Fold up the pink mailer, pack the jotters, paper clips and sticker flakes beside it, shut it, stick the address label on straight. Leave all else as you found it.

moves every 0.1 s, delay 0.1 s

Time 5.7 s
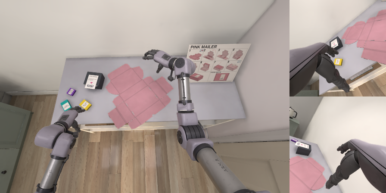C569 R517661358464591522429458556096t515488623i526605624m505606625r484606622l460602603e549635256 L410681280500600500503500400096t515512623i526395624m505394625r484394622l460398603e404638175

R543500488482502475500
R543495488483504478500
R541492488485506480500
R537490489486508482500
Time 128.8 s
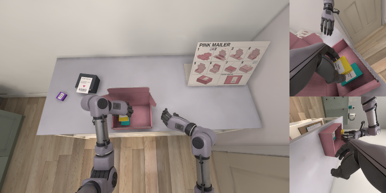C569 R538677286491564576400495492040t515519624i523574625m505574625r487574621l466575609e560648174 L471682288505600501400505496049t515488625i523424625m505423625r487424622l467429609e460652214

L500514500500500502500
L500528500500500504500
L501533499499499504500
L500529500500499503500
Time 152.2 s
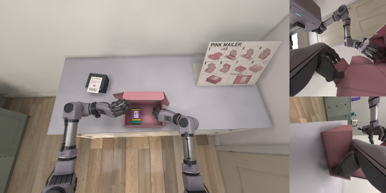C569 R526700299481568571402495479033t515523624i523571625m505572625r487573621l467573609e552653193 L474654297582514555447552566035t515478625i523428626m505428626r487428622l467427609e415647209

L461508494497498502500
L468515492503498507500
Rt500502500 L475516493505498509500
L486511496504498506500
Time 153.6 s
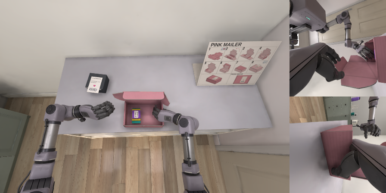C569 R526700299481568571402495479034t515522624i523571625m505572625r487573621l467573609e552653193 L456659295579521558441549564035t515478625i523428626m505428626r487428622l467427610e403641206

hold
Rt500500501 L501505503503500504500t500503500i500498500m500498500r500497500l499498500
L502513509508499512500
L504521514512498519500r500498500
L504525517515498524500
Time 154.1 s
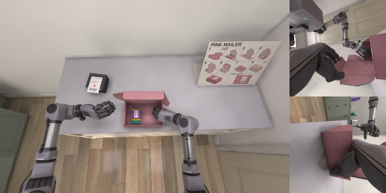C569 R526700299481568571402495479035t515522625i523571625m505572625r487573621l467573609e552653193 L457662297576524560435537567039t515480625i523426626m505426626r487425622l466426610e405643208

Rt500500499 L505523521514499522500
L506519526511499518500
L510513518507499512500
L516506499
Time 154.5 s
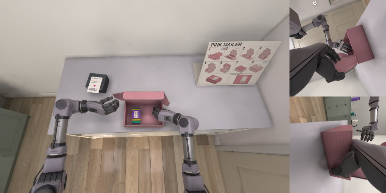C569 R526700299481568571402495479035t515522624i523571625m505572625r487573621l467573609e552653193 L459671307567533567428505570040t515481625i523426626m505426626r487425622l466425609e415647214

L517502479
L515500468
L516498466t500497500
L522496469
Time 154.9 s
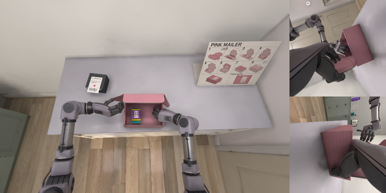C569 R526700299481568571402495478035t515522624i523571625m505572625r487573621l467573609e553653193 L466672300566534567428502569044t515485625i523426626m505426626r487425622l466425609e418649203

L529494478t500494499
L535492489t500493499
L536493499t499493499
L534494507t499493499
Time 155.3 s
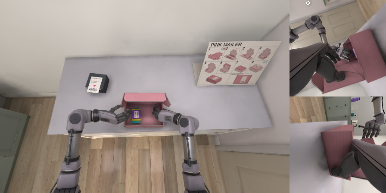C569 R527700299480568571403495478035t515522624i523571625m505572625r487573621l467573609e553653194 L478669293566534567428502569042t516483625i523426626m505426626r487425622l466425609e432652198

hold
L493499500
L471502494
L461502496t499499500
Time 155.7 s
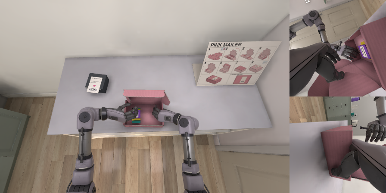C569 R526700299481568571402495479035t515521624i523571625m505572625r487573621l467573609e552653193 L481668294566534567428502569036t515477624i523426626m505426626r487425622l466425609e431652199

L463500501t499500500
L467499506t500502501
L476499507t500503501
L489500503t501503501
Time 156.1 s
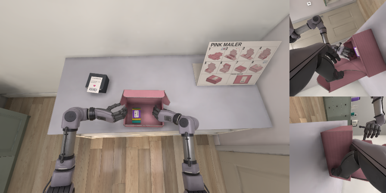C569 R526700299481568571402495479036t515521624i523571625m505572625r487573621l467573609e553653193 L467668295566534567428502569037t514478624i523426626m505426626r487425622l466425609e415648201

hold
Rt500502500
Rt500502501 Lt500501500
hold
hold
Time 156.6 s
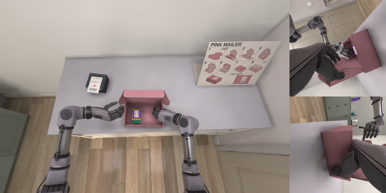C569 R526700299481568571402495479035t515521625i523571625m505572625r487573621l467573609e552653193 L466668296566534567428502569039t515481625i523426626m505426626r487425622l466425609e415648202

Rt500502500 L500501498
hold
Rt500502499
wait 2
R500503497t500501499i500502500m500501500r500501500l500501500 L485498496496497499500
R501494495t500498499i500504500m500504500r500503500l499503500 L472495494490493498500t500501500i500498500m500499500r500499500l500499500
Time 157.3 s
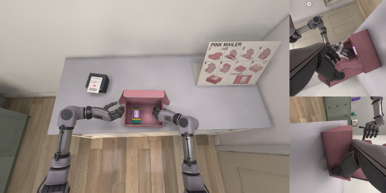C569 R527700299481568571402495479035t515522624i523572625m505572625r487573621l466573609e552653193 L464668296565535568427504568039t515481625i523426626m505426626r487425622l466425609e412647201

R499483484t500497500 L470494494480488495500
R502472473504500502500t500497500 L479494498472483492500l500499500
R505466466502501503500 L485494500468480489500
R508465466499503505500 L485494501467480488500
